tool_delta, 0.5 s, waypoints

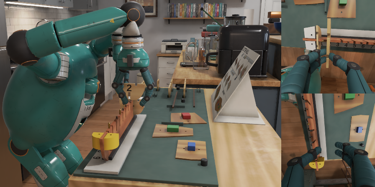R -20 218 854, 2 100 0, 99 -2 -17, 34, tips 0 -26 145, 12 25 146, -12 25 147. L -69 221 1085, 1 100 6, -16 6 -98, 1, tips 0 9 145, 12 -9 146, -12 -9 146. Base. Camera 384, 0 23 97, 100 0 0

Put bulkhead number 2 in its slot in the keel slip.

R500500500500500500499t500500500i500501500m500500500 L501501506501503502499t500485493i500511495m500512494 B500500500
